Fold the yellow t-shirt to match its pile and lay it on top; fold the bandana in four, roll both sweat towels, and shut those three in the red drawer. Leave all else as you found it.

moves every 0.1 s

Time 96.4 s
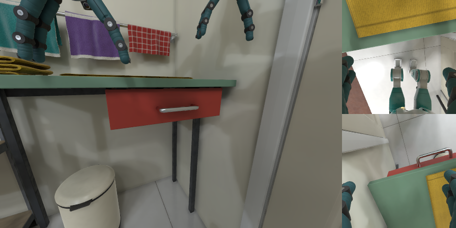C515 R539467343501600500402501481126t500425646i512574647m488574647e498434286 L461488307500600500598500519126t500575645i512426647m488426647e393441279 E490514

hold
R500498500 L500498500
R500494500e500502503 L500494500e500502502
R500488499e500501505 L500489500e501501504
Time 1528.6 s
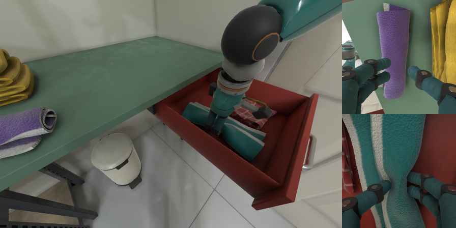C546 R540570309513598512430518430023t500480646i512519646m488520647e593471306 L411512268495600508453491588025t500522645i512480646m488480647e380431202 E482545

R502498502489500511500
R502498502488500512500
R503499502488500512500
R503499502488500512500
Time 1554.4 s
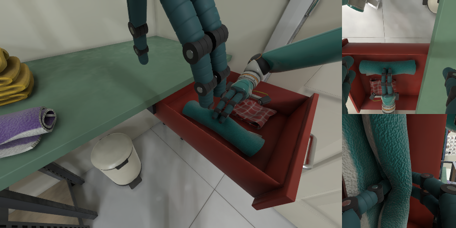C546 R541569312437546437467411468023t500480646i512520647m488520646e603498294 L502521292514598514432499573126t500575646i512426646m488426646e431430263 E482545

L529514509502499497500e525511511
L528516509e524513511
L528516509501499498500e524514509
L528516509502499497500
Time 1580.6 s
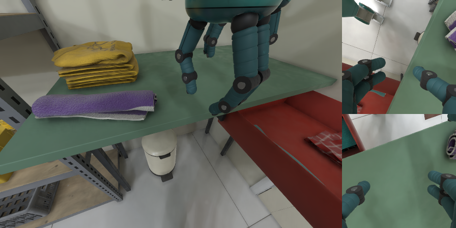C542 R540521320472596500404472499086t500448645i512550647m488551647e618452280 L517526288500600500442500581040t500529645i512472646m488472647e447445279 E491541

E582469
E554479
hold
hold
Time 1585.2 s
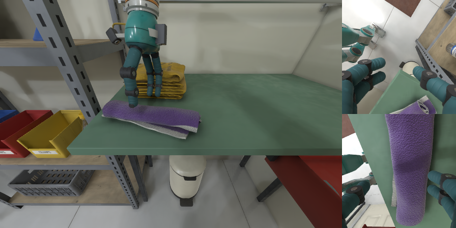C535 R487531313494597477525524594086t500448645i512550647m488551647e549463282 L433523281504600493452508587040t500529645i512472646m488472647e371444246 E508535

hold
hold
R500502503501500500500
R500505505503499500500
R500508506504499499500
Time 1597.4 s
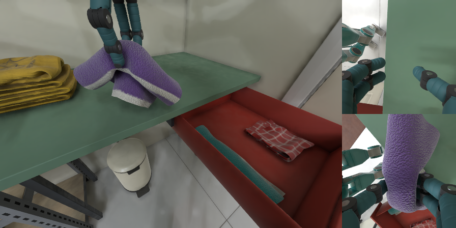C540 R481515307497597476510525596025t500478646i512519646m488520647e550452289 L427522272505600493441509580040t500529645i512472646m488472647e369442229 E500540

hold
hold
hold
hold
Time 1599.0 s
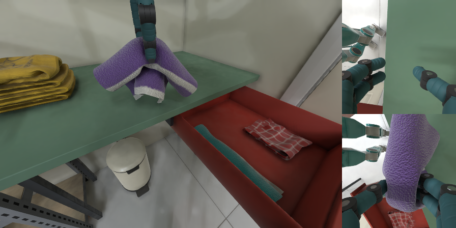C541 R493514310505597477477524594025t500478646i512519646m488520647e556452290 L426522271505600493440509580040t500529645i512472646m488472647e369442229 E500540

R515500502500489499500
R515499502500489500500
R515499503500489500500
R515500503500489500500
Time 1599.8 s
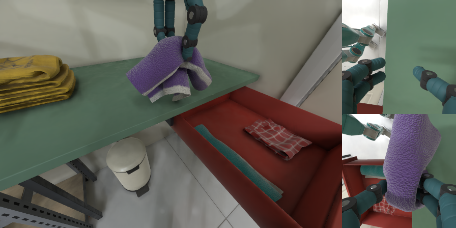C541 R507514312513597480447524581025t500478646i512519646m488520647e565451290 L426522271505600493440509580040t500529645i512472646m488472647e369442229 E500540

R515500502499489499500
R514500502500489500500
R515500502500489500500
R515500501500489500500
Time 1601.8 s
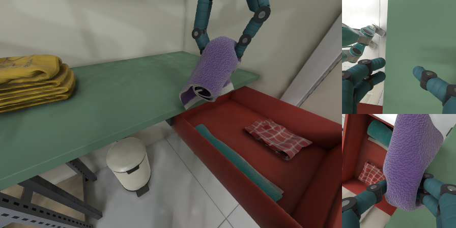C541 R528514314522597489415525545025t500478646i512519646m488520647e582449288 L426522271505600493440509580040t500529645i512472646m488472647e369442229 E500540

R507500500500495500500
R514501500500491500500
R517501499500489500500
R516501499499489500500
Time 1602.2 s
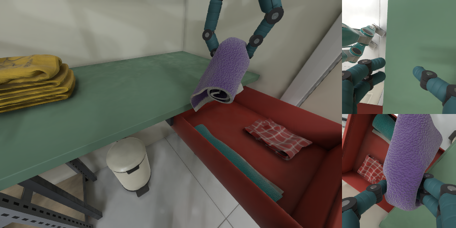C541 R534515314524597492409525534025t500478646i512519646m488520647e586449286 L426522271505600493440509580040t500529645i512472646m488472647e369442229 E500540

R515500499499489500500
R514500500500489499500
R514501500500489499500
R514501499500489500500
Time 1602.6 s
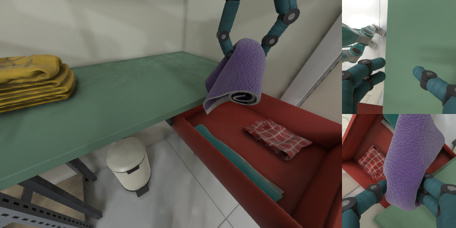C541 R541515314525597495405526518025t500478646i512519646m488520647e591449284 L426522271505600493440509580040t500529645i512472646m488472647e369442229 E500540

R513501498500489500500
R513501498500489499500
R514502498500489498500
R515503498500489498500
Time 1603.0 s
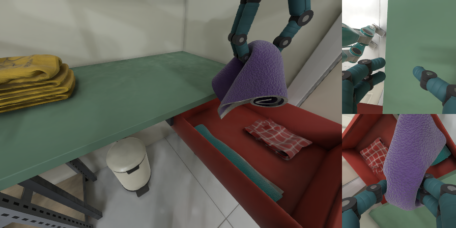C541 R547516313527596500404527502025t500478646i512519646m488520647e597449282 L426522271505600493440509580040t500529645i512472646m488472647e369442229 E500540

R515503497500489499500e512497493
R515503496500489499500e513496492
R515504497500489498500
R515505497500489498500
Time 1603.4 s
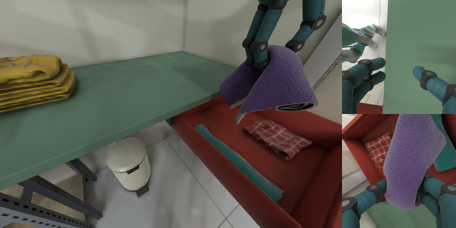C541 R553518312529596505406530485025t500478646i512519646m488520647e602448279 L426522271505600493440509580040t500529645i512472646m488472647e369442229 E500540

R514505497500489499500
R513505496500489499500
R512506496500489498500
R511507497500489498500
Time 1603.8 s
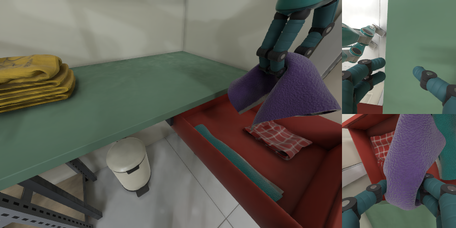C541 R559520310530595511410532470025t500478646i512519646m488520647e608448276 L426521271505600493440509580040t500529645i512472646m488472647e369442229 E500540

R510507498500489499500
R509506498500489499500
R508506498500490499500
R506507498501490498500
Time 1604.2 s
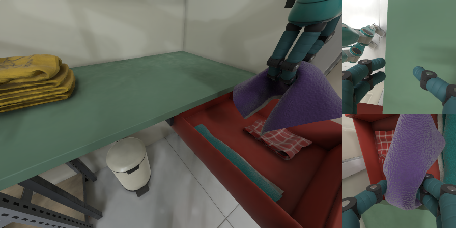C541 R563523310529594516417533456025t500478646i512519646m488520647e612449273 L426521271505600493440509580040t500529645i512472646m488472647e369442229 E500540

R505511499502491497500
R504515501503494495500
R503519501504496493500
R503523501505497493500
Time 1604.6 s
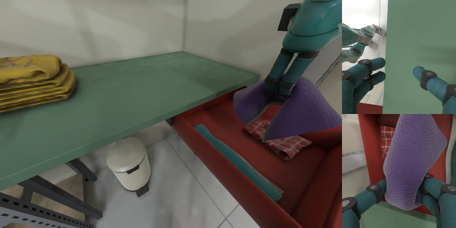C541 R565530310536591523424542451025t500478646i512519646m488520647e612453274 L426522271505600493440509580040t500529645i512472646m488472647e369442229 E500540

R502524501505498493500
R501522500504499494500e489511510
R500514500e492505506
R500504500501500499500e497502502
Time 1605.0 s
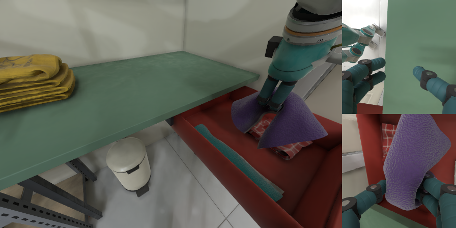C541 R565538310541587528428550452025t500478646i512519646m488520647e608457277 L426521271505600493440509580040t500529645i512472646m488472647e369442229 E500540

hold
hold
hold
hold
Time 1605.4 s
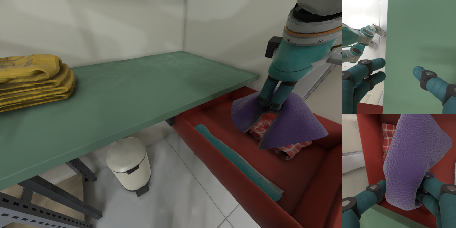C541 R566538310541587528428550452025t500478646i512519646m488520647e608457277 L426521271505600493440509580040t500529645i512472646m488472647e369442229 E500540

hold
E498500
E481500
E453500
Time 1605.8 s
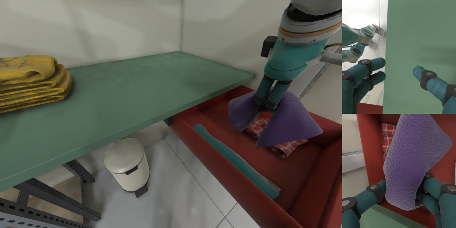C541 R562538313540587530430550449025t500478646i512519646m488520647e606457281 L425521268505600493437509577040t500529645i512472646m488472647e369442223 E498540

E423500
E407500
E412500
E437500
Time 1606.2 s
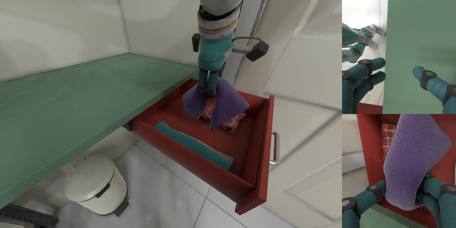C541 R528538328527587542453550427025t500478646i512519646m488520647e580457315 L416521237507600496413509549040t500529645i512472646m488472647e381442176 E477540

hold
hold
hold
hold
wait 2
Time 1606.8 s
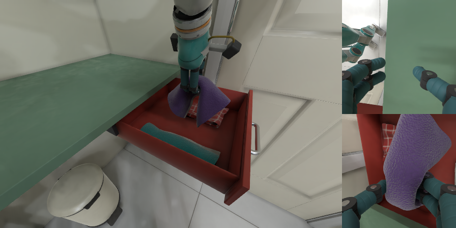C541 R520538330523587544459550424025t500478646i512519646m488520647e573457321 L416521230508600496410509542040t500529645i512472646m488472647e385442166 E472540

R501502504
R502503508
R503504509501500499500
R503504508
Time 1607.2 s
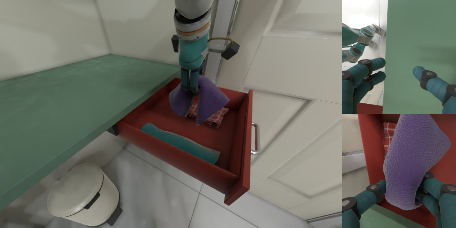C541 R521539333524586545459551424025t500478646i512519646m488520647e574458321 L416521230508600496410509542040t500529645i512472646m488472647e385442166 E472540

R503506507
R503507506501500500500
R502508504
R500509501
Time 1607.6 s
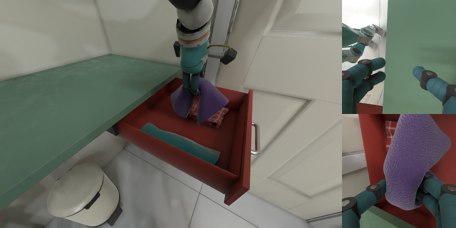C541 R522542335524586546460552424025t500478646i512519646m488520647e574459321 L416521230508600496410509542040t500529645i512472646m488472647e385442166 E472540

R499510500
R499510499
R499509499499500501500
R499508498498500501500
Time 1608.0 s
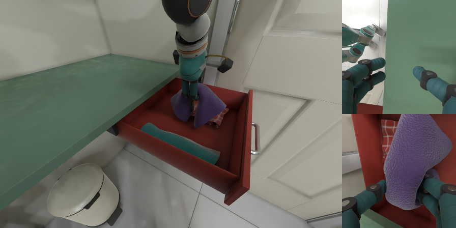C541 R522546335524586545459551424025t500478646i512519646m488520647e573462321 L416521230508600496410509542040t500529645i512472646m488472647e385442166 E472540

R498507496498500501500
R497507493498500501500
R496507493498500501500
R496506493498499501500
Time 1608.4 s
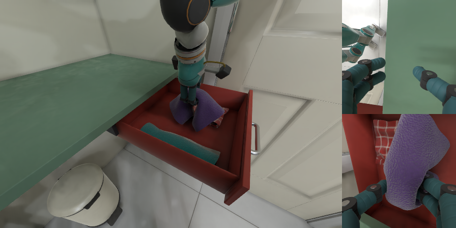C541 R521549333523588542459548423025t500478646i512519646m488520647e573464321 L416521230508600496410509542040t500529645i512472646m488472647e385442166 E472540

R496505493498499501500
R497505493498500501500
R498503496
R499501499
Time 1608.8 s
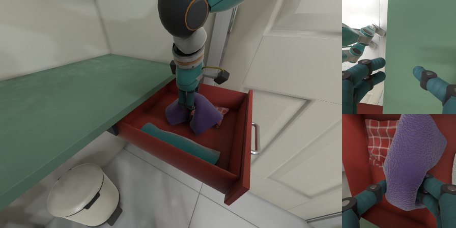C541 R519551330522589540458546421025t500478646i512519646m488520647e572466321 L416521230508600496410509542040t500529645i512472646m488472647e385442166 E472540

hold
hold
hold
hold
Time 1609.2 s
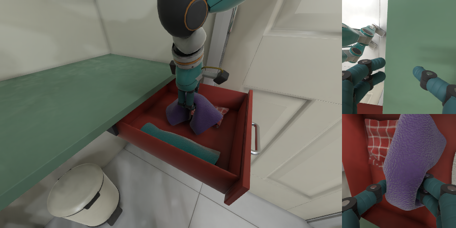C541 R519551330522589540458546421025t500478646i512519646m488520647e572466321 L416521230508600496410509542040t500529645i512472646m488472647e385442166 E472540

hold
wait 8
R499502498499500501500
R498505495498500502500
R497506494497500502500
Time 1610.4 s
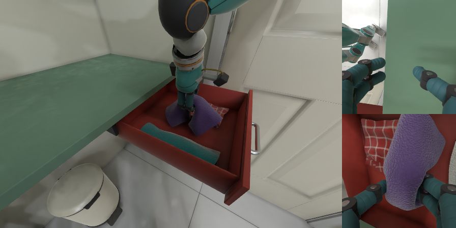C541 R519553329520590538458543421025t500478646i512519646m488520647e572466321 L416521230508600496410509542040t500529645i512472646m488472647e385442166 E472540

R496506494497500501500
R497506495497500501500
R497506495497500502500
R497506495497500502500
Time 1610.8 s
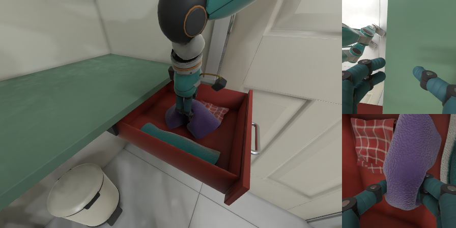C541 R517555326518592534457539419025t500478646i512519646m488520647e572468321 L416521230508600496410509542040t500529645i512472646m488472647e385442166 E472540

R498506495497500501500
R498507496497500501500
R497507496497500502500
R497507496497500502500
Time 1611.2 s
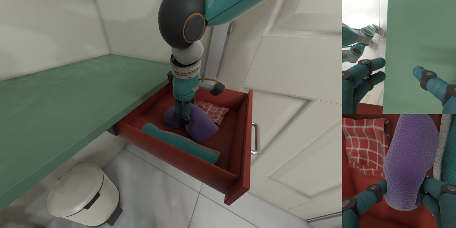C541 R516558324516594530456534417025t500478646i512519646m488520647e572470321 L416521230508600496410509542040t500529645i512472646m488472647e385442166 E472540

R498507496497500502500
R498507496496500502500
R498507496496500502500
R499507497496500502500
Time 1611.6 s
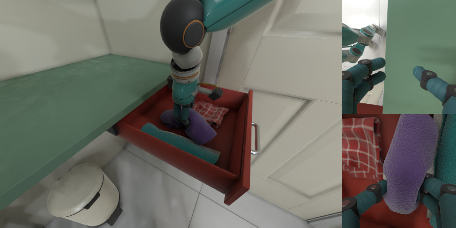C541 R515562322514596525455528415025t500478646i512519646m488520647e572472321 L416521230508600496410509542040t500529645i512472646m488472647e385442166 E472540

R498508497496500502500
R498508497497500502500
R498507497497499502500
R499504499
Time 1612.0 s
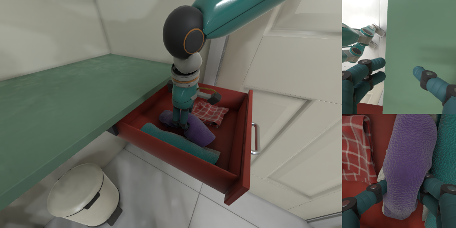C541 R514565321511597520455523414025t500478646i512519646m488520647e573474321 L416521230508600496410509542040t500529645i512472646m488472647e385442166 E472540

R500501500499500501500
hold
hold
hold
R500503499497498501500
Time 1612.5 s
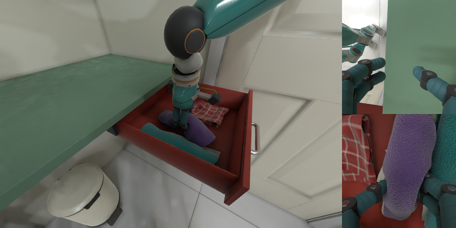C541 R514565321510597520454522414025t500478646i512519646m488520647e574474321 L416521230508600496410509542040t500529645i512472646m488472647e385442166 E472540

R499505498494496502500
R499505497493495503500
R499505497493495503500
R499505498493496503500
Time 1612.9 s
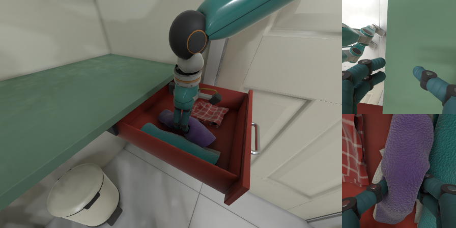C541 R514567320505599511460512409025t500478646i512519646m488520647e576475320 L416521230508600496410509542040t500529645i512472646m488472647e385442166 E472540

R499504498493496503500
R500503499493496503500e505498499
R500503499492497504500
R499502499492498504500
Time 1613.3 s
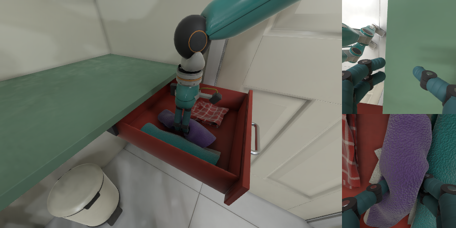C541 R514569319500600500464500407025t500478646i512519646m488520647e579475320 L416522230508600496410508542040t500529645i512472646m488472647e385442166 E472540

R499503499492499503500
R499502500492499503500
R500502500491499503500
R500502499491499503500
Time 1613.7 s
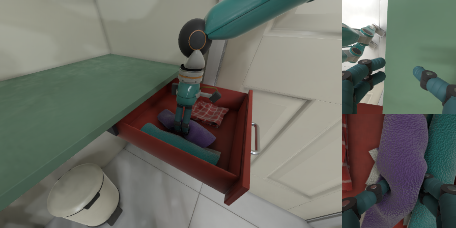C541 R513570319496599487466487407025t500478646i512519646m488520647e581476319 L416522230508600496410509542040t500529645i512472646m488472647e385442166 E472540

R500501500492499503500
R500501500492499503500
R500501500491499503500
R499501500491499503500
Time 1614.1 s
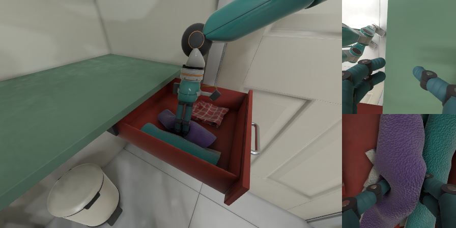C541 R513570318491596475468473409024t500478646i512519646m488520647e582479318 L416522230508600496410509542040t500529645i512472646m488472647e385442166 E472540

R499500500492500503500
R500500499492500503500
R500501500491500503500
R500501500491500503500
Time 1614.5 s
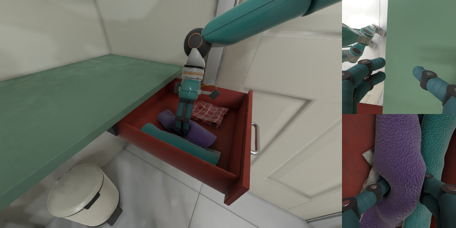C541 R513570318487592462470460413024t500478646i512519646m488520647e582482318 L416522230508600496410509542040t500529645i512472646m488472647e385442166 E472540

R500501500492500503500
R499500500495500502500
R500500500
hold
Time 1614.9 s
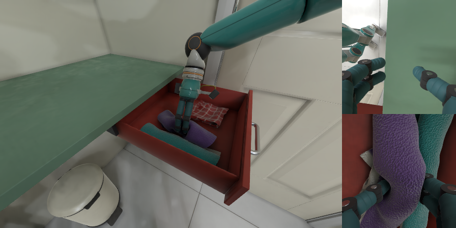C541 R513570318485588455471453417024t500478646i512519646m488520647e582484317 L416522230508600496410509542040t500529645i512472646m488472647e385442166 E472540

hold
hold
R501499499501501500500
R503497499502501499500t500495500i500505501m500505500
R503497500502501499500t500485500i500516501m500515500
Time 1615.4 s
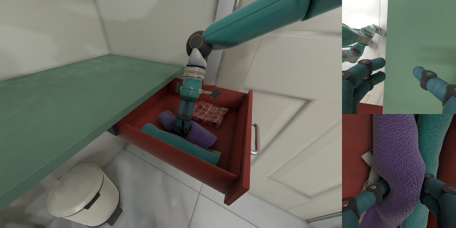C541 R513570318485589457470455416030t500475646i512522647m488522647e583483317 L416522230508600496410509542040t500529645i512472646m488472647e385442166 E472540

R502498501502502500500t500480500i500522501m500521500
R501498501502502499500t500483500i500518500m500518500
R501498501502502499500e500494501
R501499501e500494501
